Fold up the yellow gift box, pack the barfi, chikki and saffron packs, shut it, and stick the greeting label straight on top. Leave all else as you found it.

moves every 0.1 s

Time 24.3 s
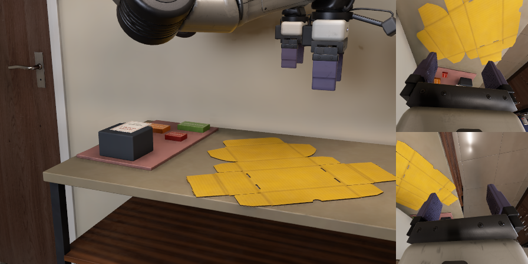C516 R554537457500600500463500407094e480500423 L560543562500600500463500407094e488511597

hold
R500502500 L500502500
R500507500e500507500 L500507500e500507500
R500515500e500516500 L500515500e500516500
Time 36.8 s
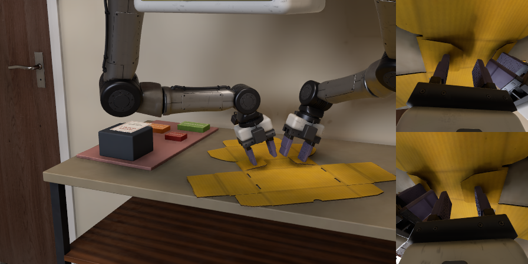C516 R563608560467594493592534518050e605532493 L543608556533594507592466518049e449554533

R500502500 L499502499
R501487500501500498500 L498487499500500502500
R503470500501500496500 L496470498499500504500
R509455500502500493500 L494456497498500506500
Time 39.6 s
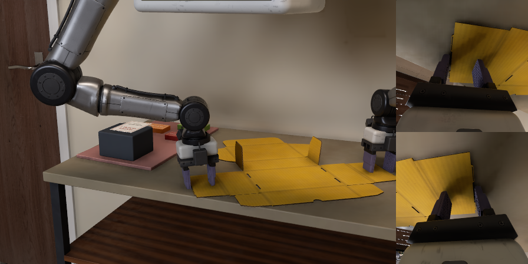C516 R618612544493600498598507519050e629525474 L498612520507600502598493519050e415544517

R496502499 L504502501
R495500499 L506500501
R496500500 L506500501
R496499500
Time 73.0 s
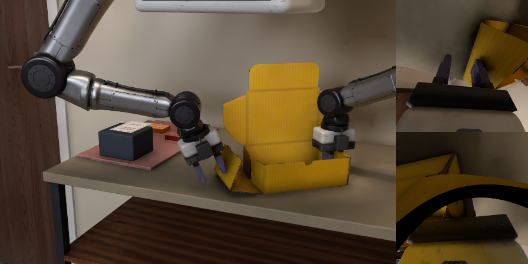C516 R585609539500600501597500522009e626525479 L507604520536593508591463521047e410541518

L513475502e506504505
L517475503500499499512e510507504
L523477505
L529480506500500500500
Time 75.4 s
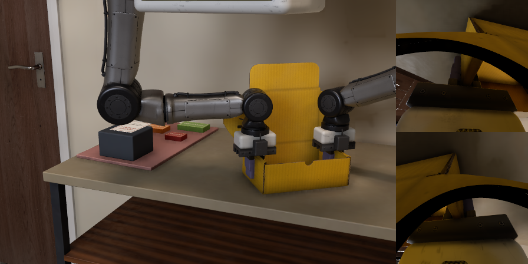C516 R585609539501600501597499522009e626525479 L532608526500600500597500522009e450557522

L499516498
L499518498
hold
hold
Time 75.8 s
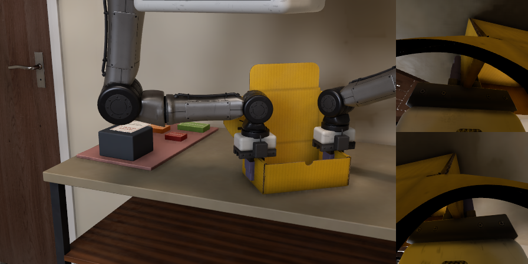C516 R585609539501600501597499522009e626525479 L532609526499600500597501522009e451557522

hold
hold
L498509498
L498504498
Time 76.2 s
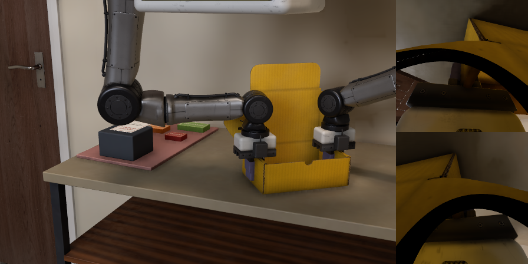C516 R585609539501600501597499522009e626525479 L532609526500600500597500522009e450557522

L498503498
hold
L499503498
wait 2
R500507496 L499501498
R500506495499501501500 L499500500
R501506494499505501500 L498500506500505500500
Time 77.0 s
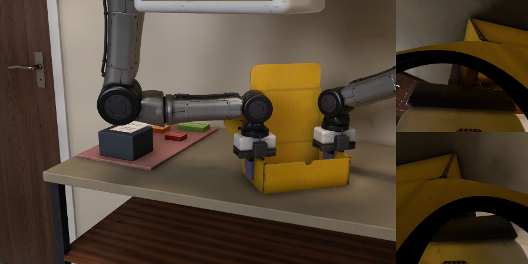C516 R585609539500600500598500522009e627525479 L532609526500600500598500522009e450557522

R503506493500511500500 L498500516500510500500e498495520
R504506492500516500500 L498500525500516500500e499493529
R504506491500520500500 L499500532500519500500e500491533
R503506490500521501500 L501501534500521500500
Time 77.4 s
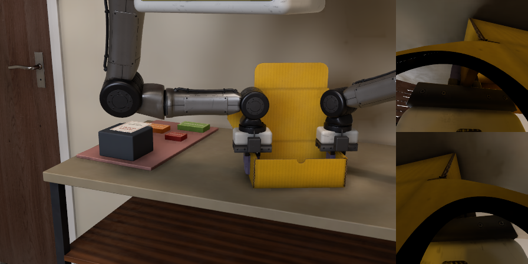C516 R586609537500600500600500497009e627526476 L531609537500600500600500498009e450555533

R502506491500521500500 L503501534500521500500
R500506491500521500500 L504501534500521500500
R498506491500521500500e498507491 L505501533500520500500
R496506490500521500500e498507492 L506501532500520500500
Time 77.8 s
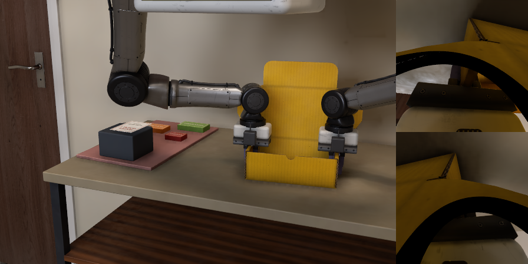C516 R586609534500600500595500467009e627529472 L534609551500600500595500467009e452550545

R495506491500521500500 L508501532500521500500
R493506492500521500500 L509501532500521500500
R492506493500521500500 L510501531500521501500
R490506494500521500500 L511501530500521501500
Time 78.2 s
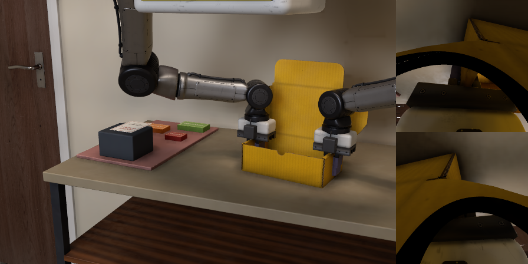C516 R583609532500600501580501440009e625532469 L539609565500600500580500440009e458546555

R489506494499521500500 L512501529500520500500
R490506495499518500500 L511501524500517500500
R491506496499514500513 L508501518500513500513
R494506495 L504501510500507500500
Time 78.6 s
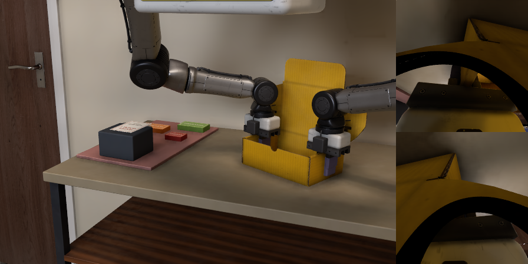C516 R579609532500600501564501423009e622536467 L543609574500600500564499423009e465542561

R495507494500502500500
R497506494 L499501500500500501500
R497501494 L499497499
R498481495e509491500 L499477498
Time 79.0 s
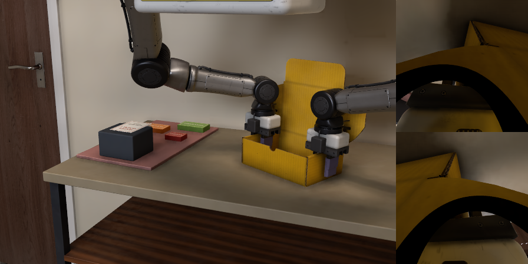C516 R578608531499600500564501423022e621536466 L543607574499600500563500422022e465542562

R501457497500499500512e518483500 L498455499500500500540
R508443498504494501500e527477493 L493445509500505499540
R512445493508487502500 L484452519500511500540
R517458484512480504500 L471470528500518500534
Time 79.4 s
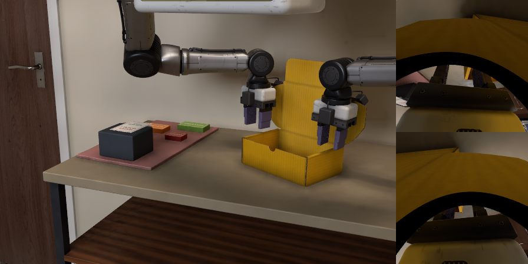C516 R581586528497600508572508431034e631528463 L539587579500600500554500416053e459536568

R521469480515474505500 L463486538500524500500e467472522
R524476478517472505500 L459495544500526500500
R524477479518471505500 L459496546500526500500
R523478482518471505500 L461497547500525500500
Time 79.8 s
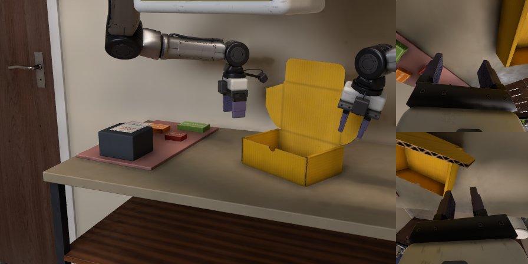C516 R590576519483594528592526469034e644516444 L522584597500600500521500402074e446524576

R522479486519472503500 L463499549500525501500
R520480494520473501500 L465499551500524501500
R519482500521473499500 L466500550500523500500
R518484506522474497500e509474486 L466500551501523500500
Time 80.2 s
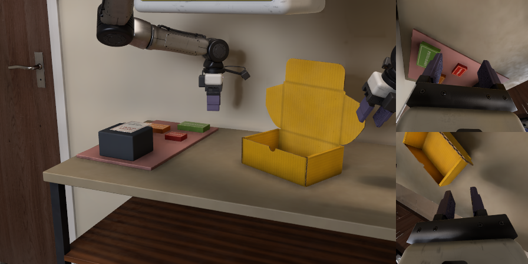C516 R598568517468584545595528515034e650503430 L508584618500600499487499401074e440516580

R517486510523475496500 L466500551501523500500
R515487513522476495500 L468503548500522500500
R513488513521477495500 L470507544500521500500
R512489513519480495500e506483507 L478518532501515500500
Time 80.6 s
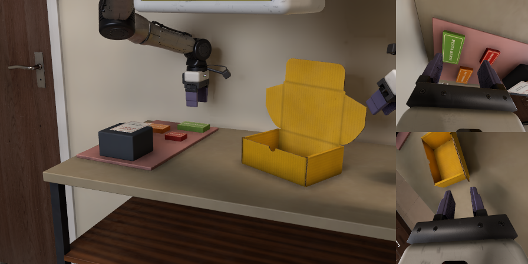C516 R604563522456570556585511552034e653495428 L495586638500600500458500409074e441512583

R512490511517483495500e503491503 L489529517501508500500
R509492508513488496500 L497528505
L500515500
R499500501502498500500
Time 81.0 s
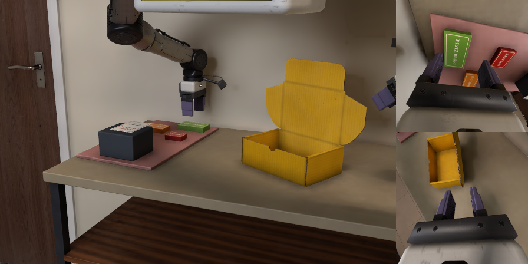C516 R607560524452564560577499563034e653492429 L494595641500600500454500411074e446515583

L500500500500501500500
hold
hold
hold
R500500500
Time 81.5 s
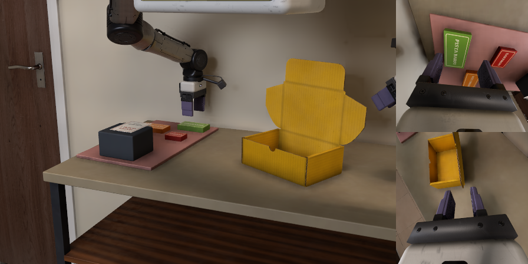C516 R607560525451564560577499564034e653493429 L494595641500600500453500412074e446515583

L501500501
hold
L501499502
hold
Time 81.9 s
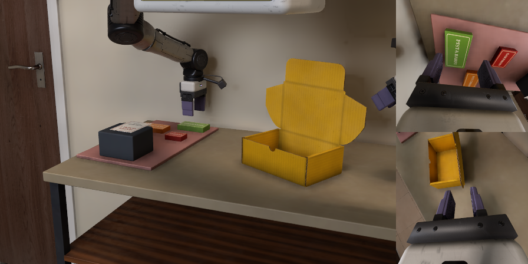C516 R607560525451564560577499564034e653493429 L494594641500600500453500412074e447515583

hold
hold
R493508507499500500500 L500512505500499500497
R485516515498500501500 L499524511500498500500
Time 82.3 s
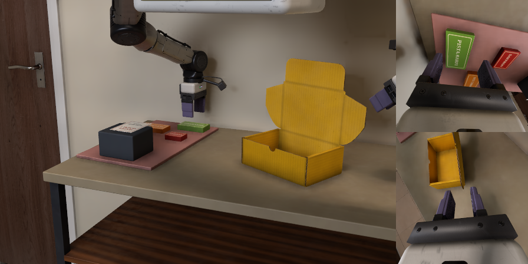C516 R605562526451564559577500564034e653494430 L494598642500600500454500411074e448516583

R481519521 L500531510
R483519519499501501500 L500530505501499500500
R486517515 L500525500
R490514511 L499517499
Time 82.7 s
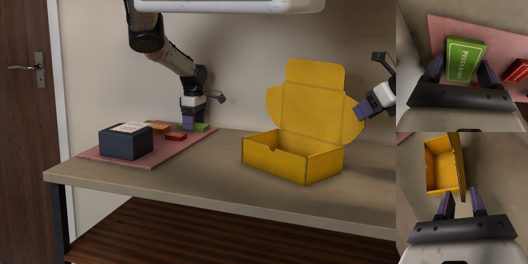C516 R599570534451564558577502563034e651500441 L494609644500600500455500411071e461521582

R494508507 L499508500
hold
hold
R501499500500500500466 L501500500500500500483
hold
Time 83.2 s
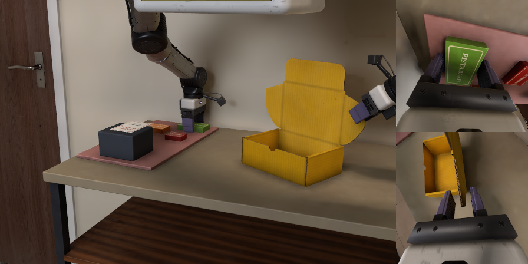C516 R598571535451564558578502563034e651502443 L494610644500600500455500411071e463522581

hold
hold
hold
hold
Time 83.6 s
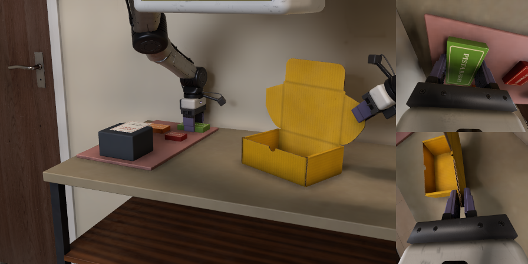C516 R598571535451564558578502563007e651502443 L494610644500600500455500411057e463522581

hold
L500500499500500500497
hold
hold
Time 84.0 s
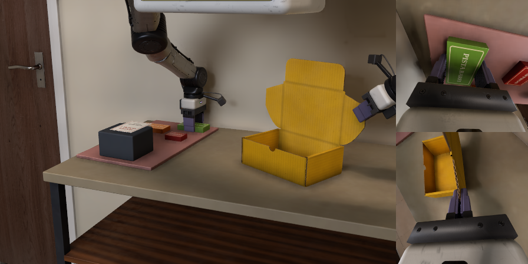C516 R598571535451564559578502563002e651502443 L494610644500600500455500411057e463522581

hold
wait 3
L500482501
L501463499
L502448494500497500500e454478507
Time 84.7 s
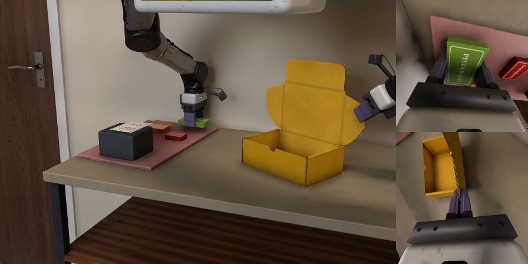C516 R598571535451564558578502563002e651502443 L494603644500600500455500411057e456519582

L509447484500493500500e458477506
L520461468500487500500
L528480453499482500500
R500500499 L533493444499479500500
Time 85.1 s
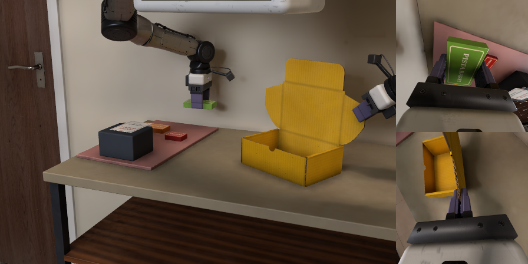C516 R598571535451564558578502563002e651502443 L501587632500600501471501404057e442514583

L534497444499478500500
L535498444500477500500
L535498444500477500500
L534498445500478500500
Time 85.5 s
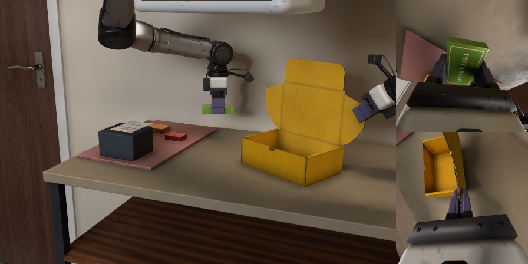C516 R598571535451564558578502563002e651502443 L515586608499600501503501400057e441519579

L535499446499477499500
L537500447499475499500
L539501448499474500500
L540501448500475500500
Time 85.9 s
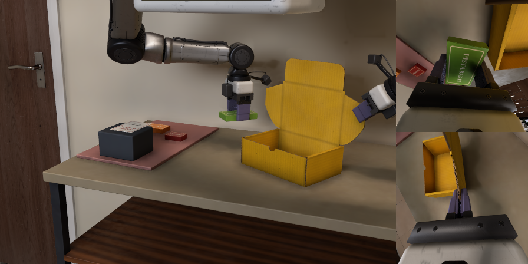C516 R598571535451564558578502563002e651502443 L529586586500600500536500407057e450529573

L541502449500476500500
L542502450500481500500
L542502452499486500500e541519482
L543501453
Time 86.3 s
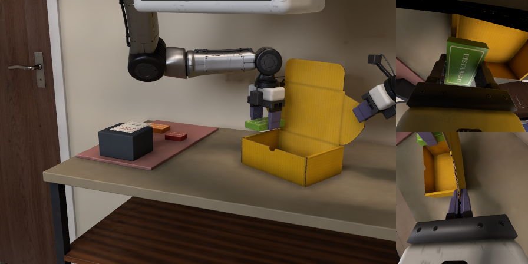C516 R598571535451564558578502563002e651502443 L546587565500600500561500421057e465539565

L543501454500497500500
L543504453
L540510457
L526527472
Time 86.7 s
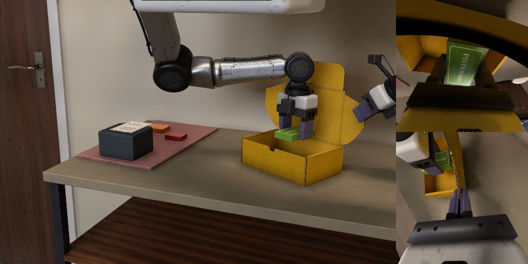C516 R598571535451564558578502563002e651502443 L564589546500600500563500422057e483544556

L511542488
L500548498
L499543500
L499531501e503503494
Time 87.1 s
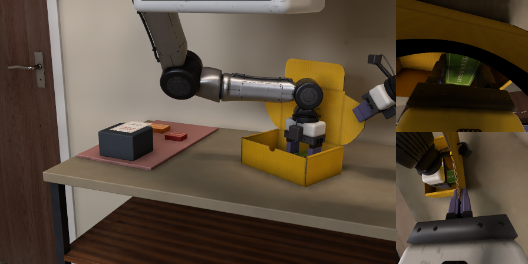C516 R598571535451564558578502563002e651502443 L567606542499600500563500422057e486547549

L500519501e502501498
L500508502
hold
hold
L499501500500500500510
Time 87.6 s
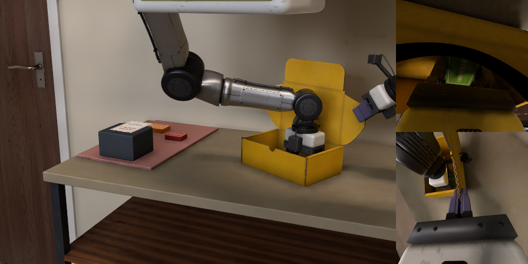C516 R598571535451564558578502563002e651502443 L567611543500600500563500422057e487547548

hold
hold
hold
hold
hold
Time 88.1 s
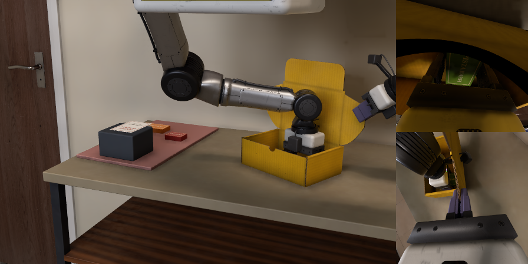C516 R598571535451564558578502563002e651502443 L566612543500600500563500422067e487547548

L500490500
L500472500
L501455501
L500444502
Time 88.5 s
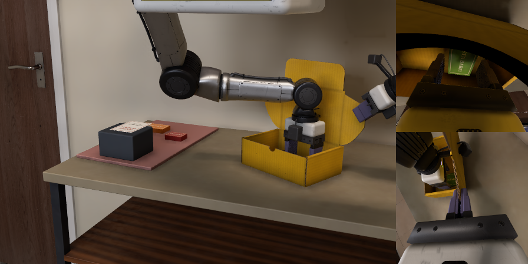C516 R598571535451564558578502563002e651502443 L567601543500600500563500422067e486546551

L490450511500500500504
L475466527e475489524
L462484540e463488526
L456494546e457487524
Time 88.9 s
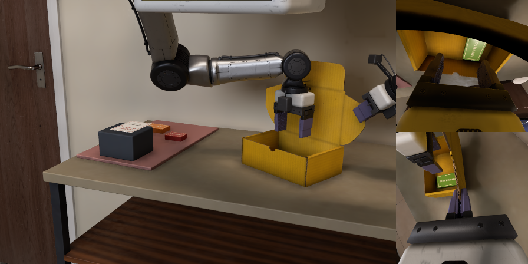C516 R598571535451564558578502563002e651502443 L558586552500600500563500422071e476542560

L456499546500502500500
L455500546500504500500
L454500545500508501500
L453499544500513501500
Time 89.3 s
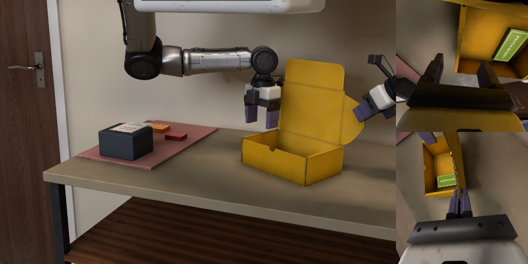C516 R598571535451564558578502563002e651502443 L540586571500600500558500419071e458536568

L453499543500516500500
L452500542500518500500
L451500541500519500500
L451499541500519500500
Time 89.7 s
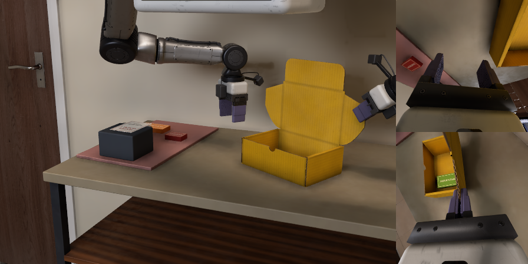C516 R598571535451564558578502563002e651502443 L520586589500600500536500407071e441526573

L452499541500519500500
L452500541500519500500
L452500542500520500500
L452500542500520500500
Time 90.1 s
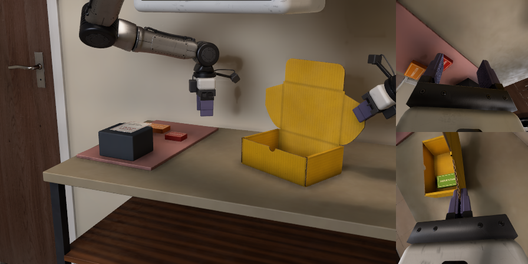C516 R598571535451564558578502563002e651502443 L500586607500600500509500400071e428516576

L452499541500519500500
L452499541500519500500
L452500541501520501500
L452500542501520501500
